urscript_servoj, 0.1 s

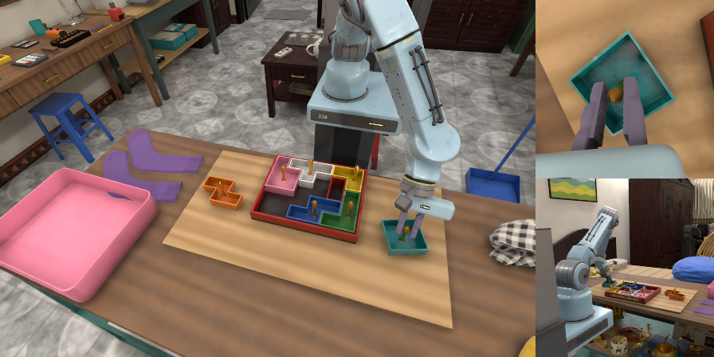R joints -8 51 30 106 -108 42 -74, 602 235 56, 51 -4 -86, -11 -99 -2, 18. Torso joints 511. Base. Camera 1033 124 625, -62 -30 -72, -36 93 -8
servoj([-0.1367, 0.8947, 0.5228, 1.8459, -1.8914, 0.7325, -1.2896])
rq_move(193)
set_torso([0.511])
set_base([0.000, 0.000, 0.0000])

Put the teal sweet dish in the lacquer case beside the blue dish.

servoj([-0.1363, 0.8944, 0.5229, 1.8461, -1.8905, 0.7323, -1.2902])
rq_move(227)
